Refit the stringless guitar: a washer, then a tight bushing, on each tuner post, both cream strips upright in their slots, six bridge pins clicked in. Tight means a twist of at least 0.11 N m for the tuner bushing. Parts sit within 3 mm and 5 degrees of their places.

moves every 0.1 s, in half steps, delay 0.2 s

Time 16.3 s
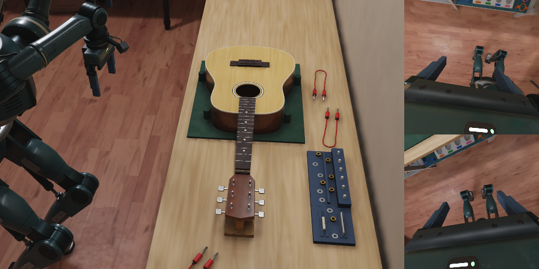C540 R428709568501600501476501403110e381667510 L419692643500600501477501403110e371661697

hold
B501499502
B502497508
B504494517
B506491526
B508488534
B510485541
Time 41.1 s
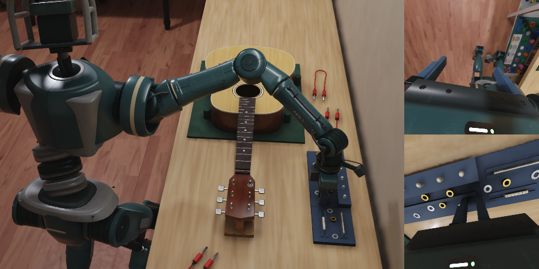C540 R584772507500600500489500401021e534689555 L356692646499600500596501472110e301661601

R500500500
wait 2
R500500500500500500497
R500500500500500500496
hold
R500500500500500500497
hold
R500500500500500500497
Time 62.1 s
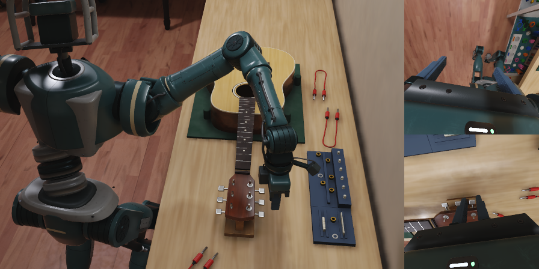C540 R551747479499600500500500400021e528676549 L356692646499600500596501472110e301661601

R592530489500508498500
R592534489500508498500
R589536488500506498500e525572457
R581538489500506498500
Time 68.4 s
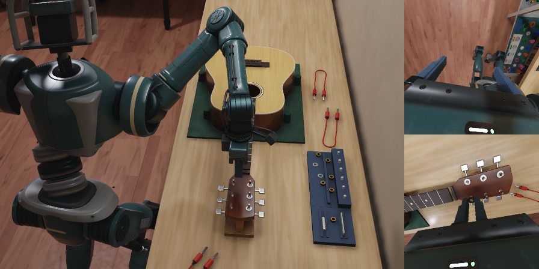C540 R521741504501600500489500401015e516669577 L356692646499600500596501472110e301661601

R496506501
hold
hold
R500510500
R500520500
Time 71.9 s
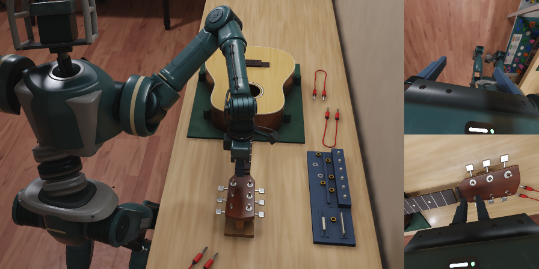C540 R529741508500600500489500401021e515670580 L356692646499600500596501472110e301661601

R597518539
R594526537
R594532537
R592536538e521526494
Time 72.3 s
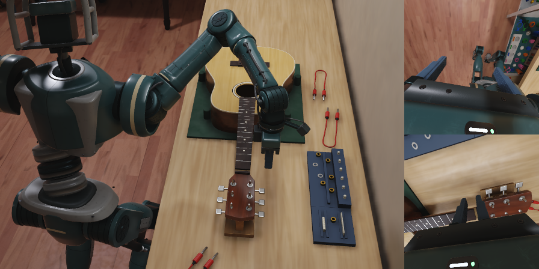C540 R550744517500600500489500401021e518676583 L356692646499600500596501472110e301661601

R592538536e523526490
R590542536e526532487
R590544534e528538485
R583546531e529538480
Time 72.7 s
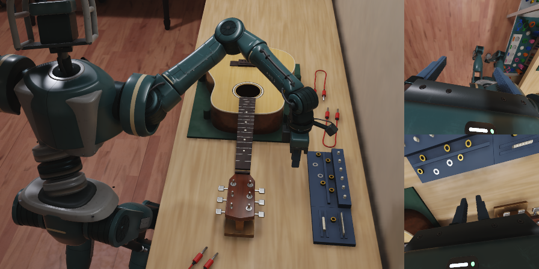C540 R570752525499600500489500401021e523683582 L356692646499600500596501472110e301661601

R570546528e527536479
R551540521e519530484
R533530512e514520487
R517516503
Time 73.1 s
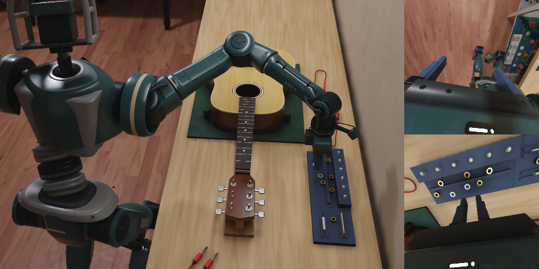C540 R585762531499600500489500401021e529691578 L356692646499600500596501472110e301661601

hold
hold
R500500500500500500500
R500500500
R500502500
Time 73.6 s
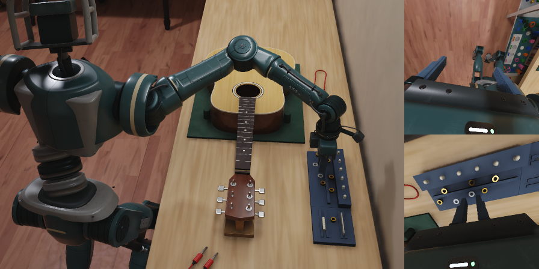C540 R587764532500600500489500401021e529692577 L356692646499600500596501472110e301661601

R500518500
R500536500
R500538498
R500526498
R500516500
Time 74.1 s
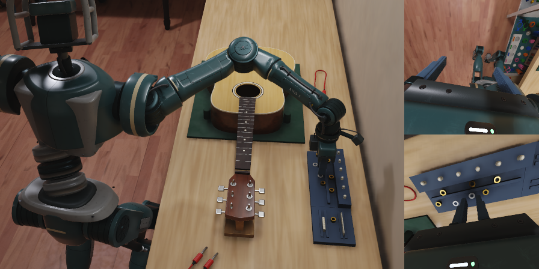C540 R587769532500600500489500401021e530694576 L356692646499600500596501472110e301661601

R500510502
R500506500
R500504500
hold
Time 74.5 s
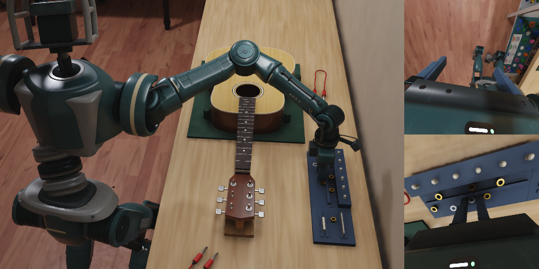C540 R587772532500600500489500401021e531696576 L356692646499600500596501472110e301661601

hold
R500502500500500500497
R500502500500500500496
hold
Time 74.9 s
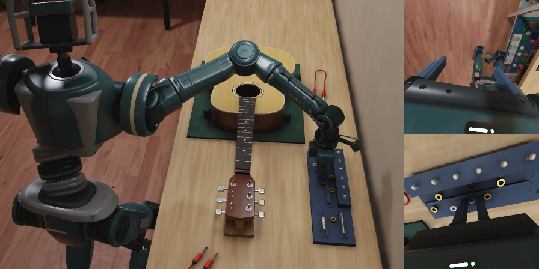C540 R587772532500600500489500401018e531696576 L356692646499600500596501472110e301661601

R500502498500500500497
hold
hold
hold
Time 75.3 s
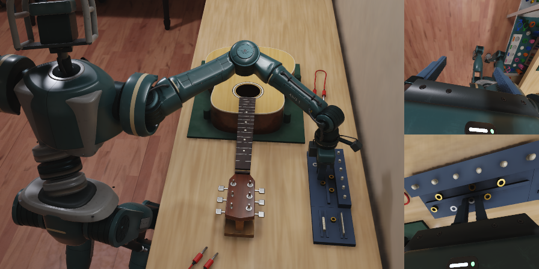C540 R587772532500600501489501401015e531696576 L356692646499600500596501472110e301661601

hold
R500502500498500500505
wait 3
R498500502500508500500
R496498503500520500500
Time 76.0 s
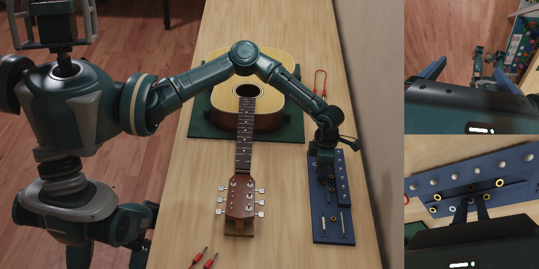C540 R587772531500600500489500401020e531696577 L356692646499600500596501472110e301661601

R496498503500530500500
R496502503500532500500
R496504503500524500500
hold
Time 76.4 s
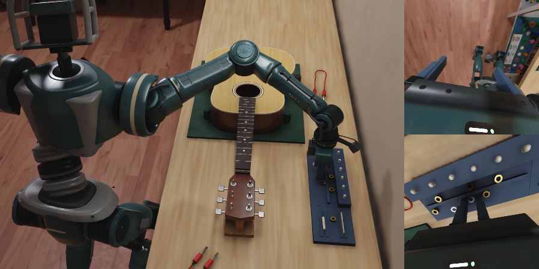C540 R586772532500600500473500404020e530697578 L356692646499600500596501472110e301661601

R500502500
hold
R500502500500500500497
hold
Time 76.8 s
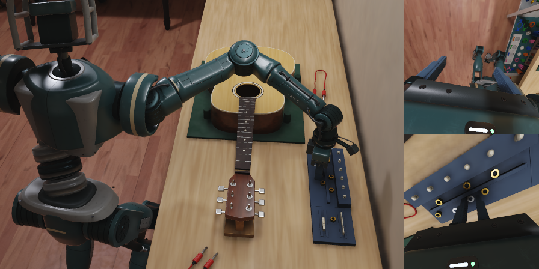C540 R586772532500600500466500406020e530697578 L356692646499600500596501472110e301661601

R500502498500500500497
hold
hold
hold
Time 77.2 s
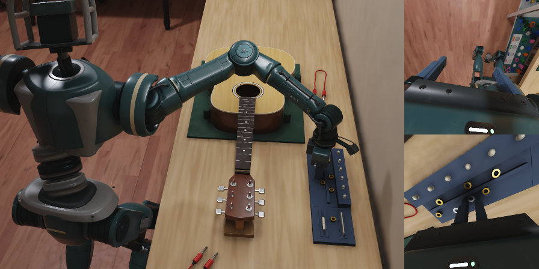C540 R586772532500600500466500406016e530697578 L356692646499600500596501472110e301661601

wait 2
R500486500e498488498
R498466498
R487448494
R470440483
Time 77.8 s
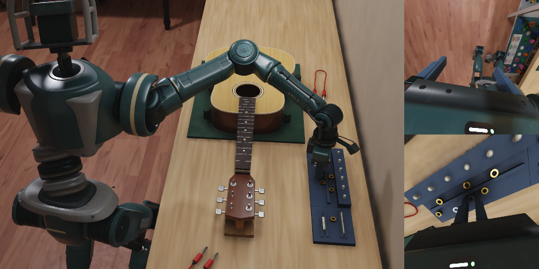C540 R586769532500600500466500406016e530695578 L356692646499600500596501472110e301661601

R450438473
R434442463
R427448459e479460506
R423454457e480462502
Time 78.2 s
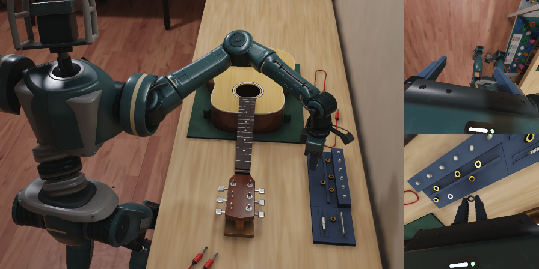C540 R576756526500600500466500406016e526687581 L356692646499600500596501472110e301661601

R419460456e482468501
R418464454e486472499
R416468453e488474492
R416472453
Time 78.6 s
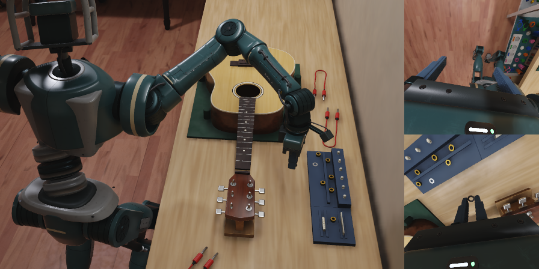C540 R558746517501600500466500406016e521679581 L356692646499600500596501472110e301661601

R416476453
R414480451
R414486451
R414492451
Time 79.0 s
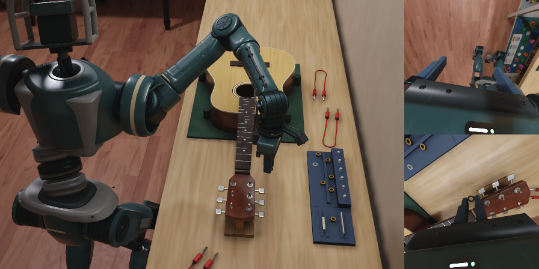C540 R539741506501600500466500406016e520675578 L356692646499600500596501472110e301661601

R418500454
R430510460
R452518472
R472520483
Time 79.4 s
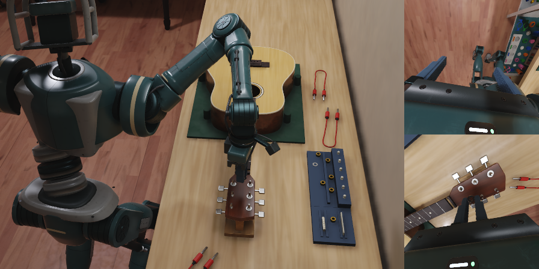C540 R522741496500600500466500406016e521672570 L356692646499600500596501472110e301661601

R486514492
hold
hold
hold
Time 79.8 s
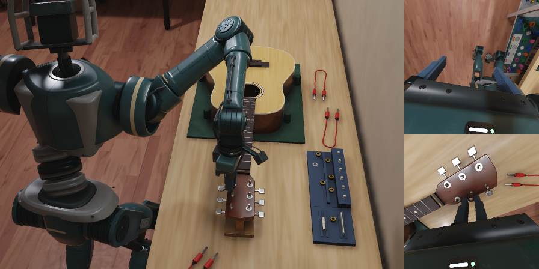C540 R518744494500600500466500406016e522672567 L356692646499600500596501472110e301661601

R502510500
R502520500
R500520500
R500516500
R500516500
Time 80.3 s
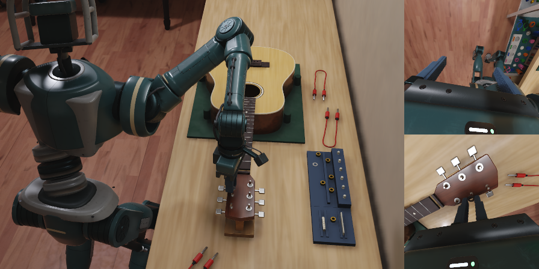C540 R518747494500600500466500406016e523672567 L356692646499600500596501472110e301661601

R500514500
R500510500
R500510500
R500510500
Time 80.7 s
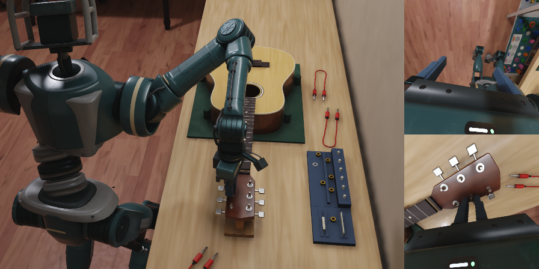C540 R518750494500600500466500406016e524673566 L356692646499600500596501472110e301661601

R500508500
R500506500
R500504500
hold
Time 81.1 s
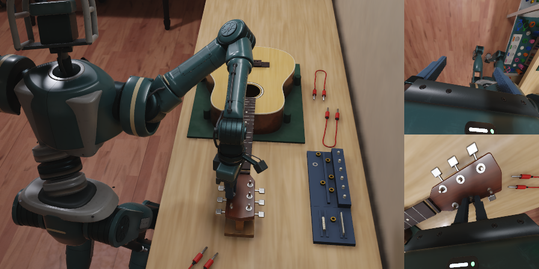C540 R518752494500600500466500406016e524673566 L356692646499600500596501472110e301661601

R500502500
hold
hold
hold
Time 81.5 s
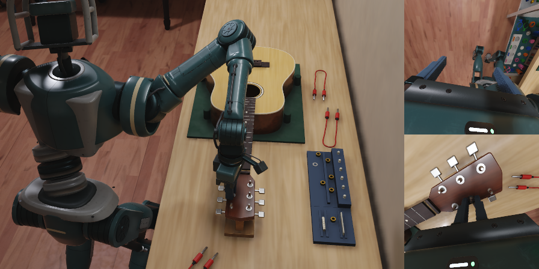C540 R518752494500600500466500406016e524673565 L356692646499600500596501472110e301661601

R500500500500502500505
hold
R500500500500500500500
hold
hold
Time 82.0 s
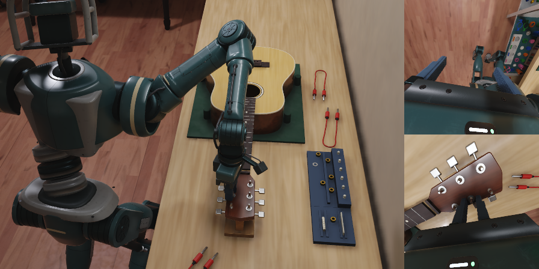C540 R518752494500600500465500406021e524673565 L356692646499600500596501472110e301661601

hold
R500492500
R500484500
R500476500
R503470504e489488508
R523464516
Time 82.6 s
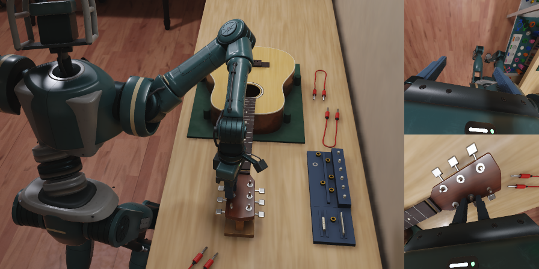C540 R518749494500600500465500406021e523673566 L356692646499600500596501472110e301661601

R545464532
R566474549500496500500
R578488559500494500500
R583498562502492500500
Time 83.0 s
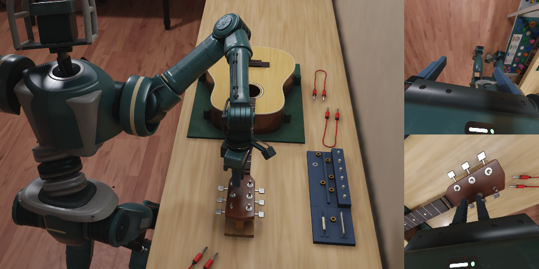C540 R527742501500600500466500406021e520672574 L356692646499600500596501472110e301661601

R585504562502492500500
R585510562500492500500
R583514564500490500500
R583518562502490498500
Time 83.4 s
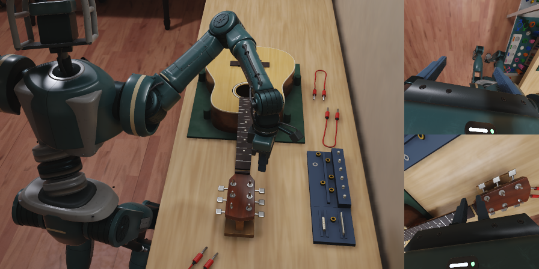C540 R546743514499600500472499404021e518676583 L356692646499600500596501472110e301661601

R582520560502490498500
R582524560500490500500
R582530560500492500500e511522502
R580538556502492498500
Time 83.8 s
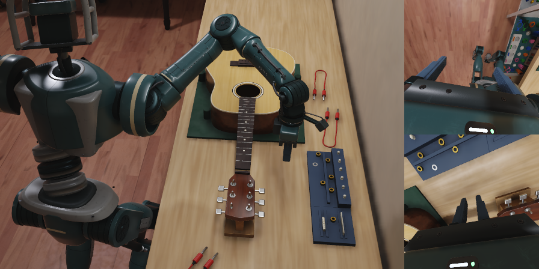C540 R564747528499600500479499402021e519681587 L356692646499600500596501472110e301661601

R575542553502490498500
R568548548500492498500
R556552540500494498500
R537546526500494500500
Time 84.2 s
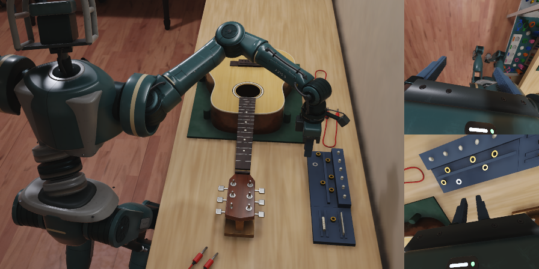C540 R580756540499600500486500401021e523688587 L356692646499600500596501472110e301661601

R521536512
R507520505502498498500
hold
R500500500
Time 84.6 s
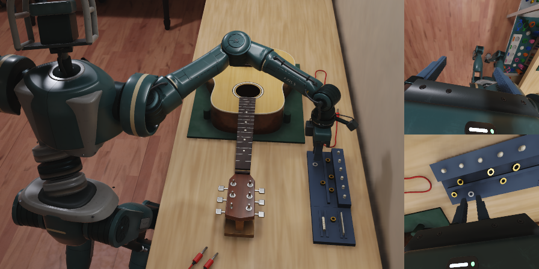C540 R586764544500600500488500401021e525693586 L356692646499600500596501472110e301661601

hold
R500502500
R500518500
R500534500e506508497
R500534500
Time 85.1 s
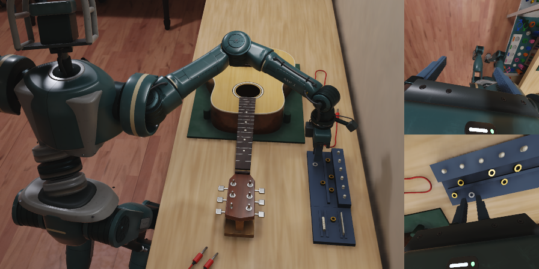C540 R586765544500600500489500401021e525694586 L356692646499600500596501472110e301661601

R498526500
R498516500
R500510500
R502506500
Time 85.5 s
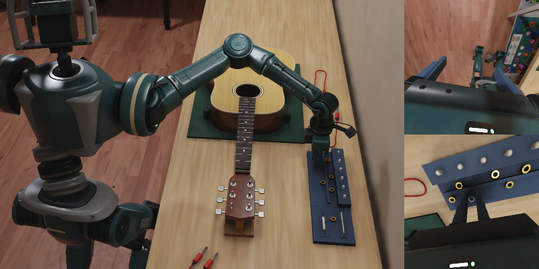C540 R585771544500600500489500401021e526695586 L356692646499600500596501472110e301661601

hold
R500502500
hold
hold
R500502500500500500497
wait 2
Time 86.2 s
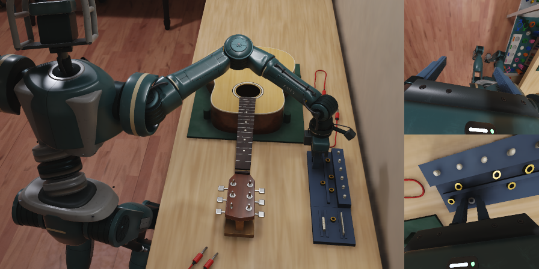C540 R586772544500600500489500401021e527696585 L356692646499600500596501472110e301661601

R500502500498500500497
hold
hold
hold
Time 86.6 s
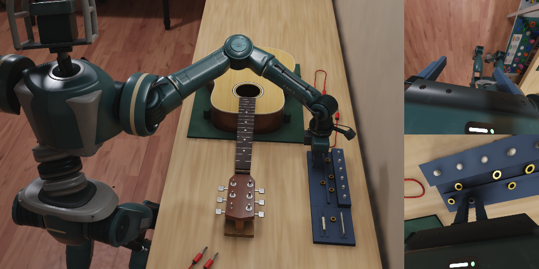C540 R585772544500600500489500401016e526696586 L356692646499600500596501472110e301661601

hold
R500486500
R497468496
R488450488
R473442476
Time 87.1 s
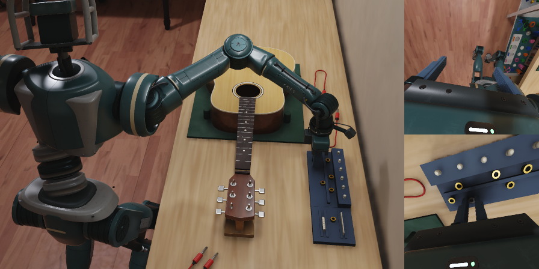C540 R585769544500600500489500401016e526695586 L356692646499600500596501472110e301661601

R456440459e483456497
R441444446
R434450441
R432458439
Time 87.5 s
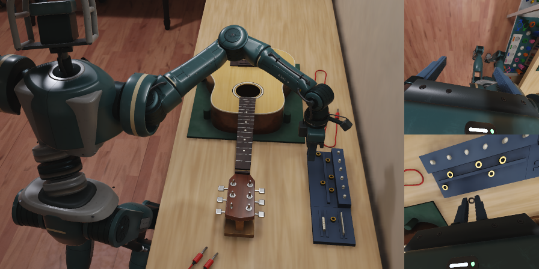C540 R576756535500600500489500401016e522686586 L356692646499600500596501472110e301661601

R431464437
R429466436
R429470434500500502500
R429474434e499472472
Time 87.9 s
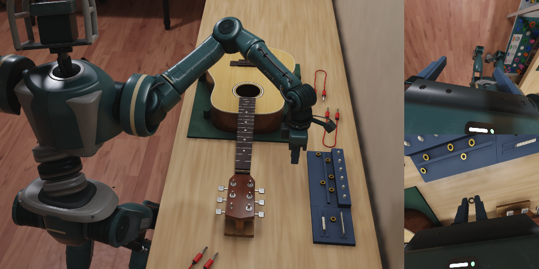C540 R561748522500600500489500401016e520680584 L356692646499600500596501472110e301661601

R426476432
R426478432
R427482434
R426486432
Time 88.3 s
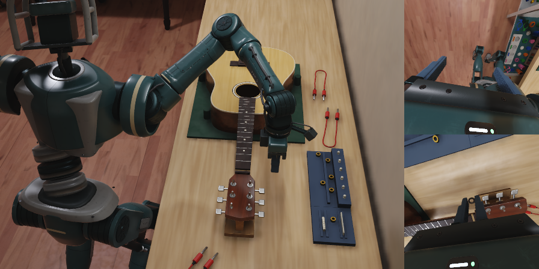C540 R545742507500600500489500401016e520674577 L356692646499600500596501472110e301661601

R424490433
R426494432
R431502435
R439512444
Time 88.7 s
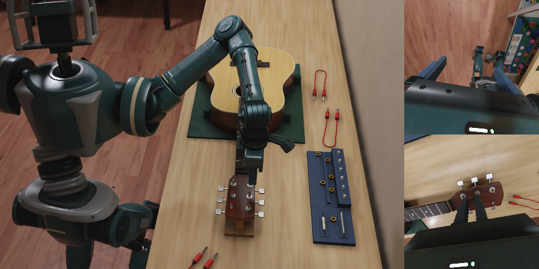C540 R528740492500600500489500401016e522671566 L356692646499600500596501472110e301661601

R456518461
R476520478
R490512490e499496486
R497504496
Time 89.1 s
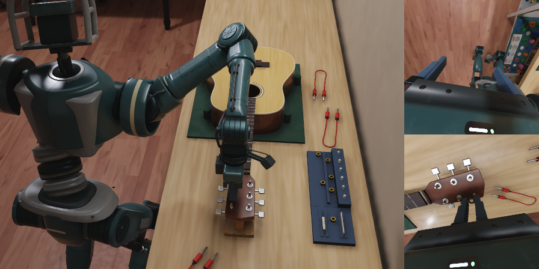C540 R518743483500600500489500401016e525672557 L356692646499600500596501472110e301661601

hold
hold
R500510500
R500520500
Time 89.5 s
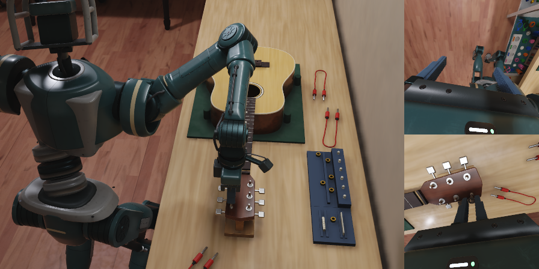C540 R518744483500600500489500401016e524671556 L356692646499600500596501472110e301661601

R500522500
R500518500
R500514500
R500512500
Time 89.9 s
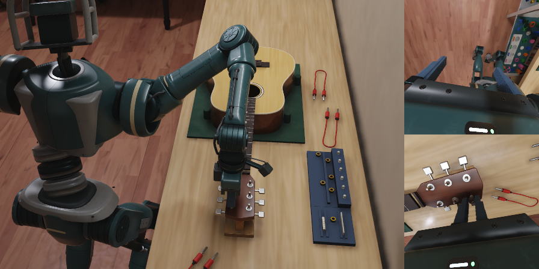C540 R518748483500600500489500401016e525672555 L356692646499600500596501472110e301661601

R500512500
R500510500
R500508500
R500508500
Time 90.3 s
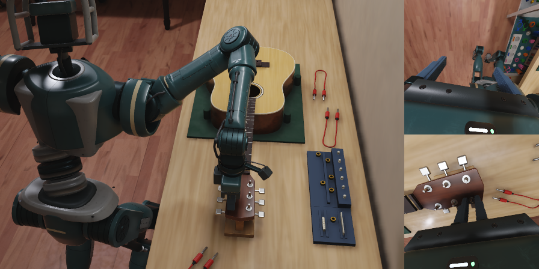C540 R518750483500600500489500401016e525672554 L356692646499600500596501472110e301661601

R500508500
hold
R500502500
hold
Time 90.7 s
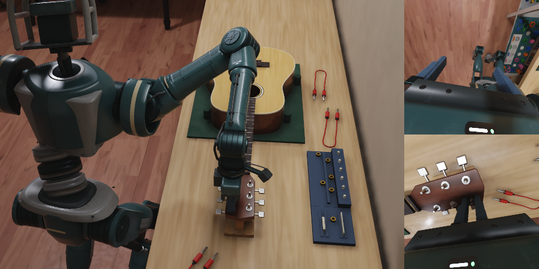C540 R518752483500600500489500401016e526673554 L356692646499600500596501472110e301661601

hold
hold
R500500500500500500505
hold
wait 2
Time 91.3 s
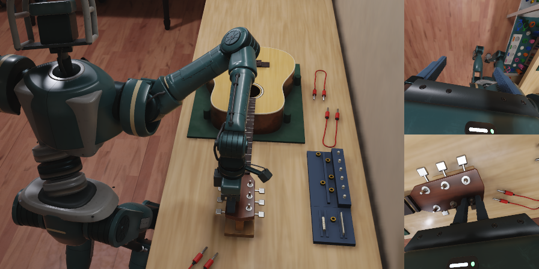C540 R518752483500600500489500401021e526673554 L356692646499600500596501472110e301661601

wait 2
R500492500
R500484500
R500476500
R504470501
R523460502
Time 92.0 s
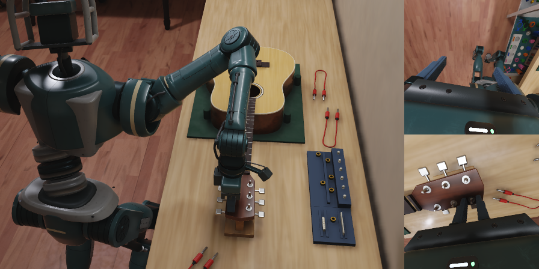C540 R518750483500600500489500401021e525672555 L356692646499600500596501472110e301661601

R545456504
R572470505
R593492507
R601510508
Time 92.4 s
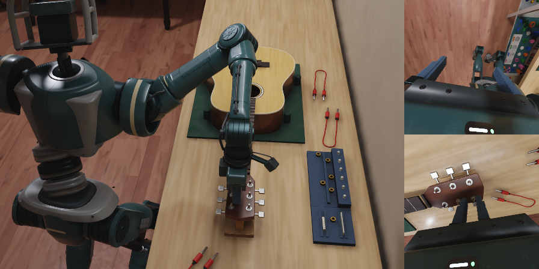C540 R525741483500600500489500401021e525672558 L356692646499600500596501472110e301661601

R601520508
R599526508
R599532508
R597536508e518526476
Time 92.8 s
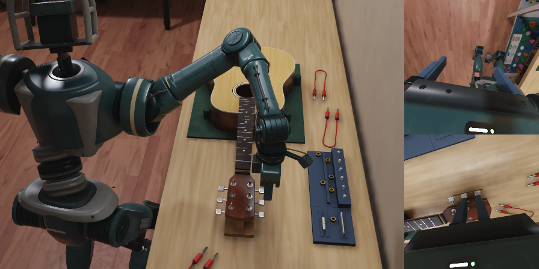C540 R547744485499600500489500401021e529678557 L356692646499600500596501472110e301661601

R595538507e517528472
R595542507e518536468
R593546507
R584548505
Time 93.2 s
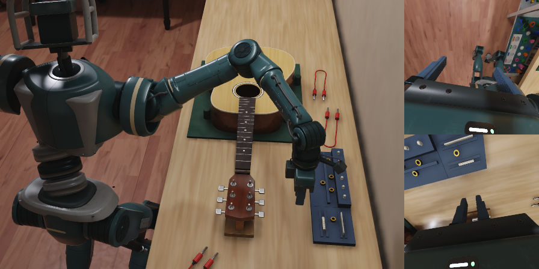C540 R568751487499600500489500401021e533685551 L356692646499600500596501472110e301661601

R574546505
R553538502
R533530500
R514516499
